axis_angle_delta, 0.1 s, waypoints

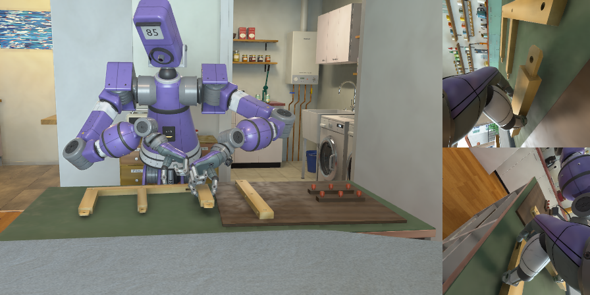R 386 45 883, 41 3 -91, -9 100 0, 47, tips 15 5 124, 15 89 125, 7 43 74, -10 40 66. L 574 127 897, 74 5 -67, -6 100 1, 20, tips 15 -21 124, 15 -69 125, 6 -44 67, -10 -41 59. Base. Camera 1775 82 1243, -98 8 -17, 8 100 1

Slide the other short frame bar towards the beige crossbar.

right position: 0.0 0.0 0.0; rotation: 0.08 -0.07 -0.99 0.5; gripper: 4.7; thumb: 0.0 -0.1 0.0; index: 0.0 0.0 0.0; middle: 0.0 0.0 -0.1; ring: 0.0 0.0 0.0
left position: -0.9 -2.3 -1.1; rotation: -0.15 -0.06 0.99 3.1; gripper: 0.7; thumb: 0.1 -1.5 -0.3; index: 0.2 1.4 -0.3; middle: 0.0 0.0 -0.2; ring: 0.0 -0.1 -0.2
base: 0.0 0.0 0.0
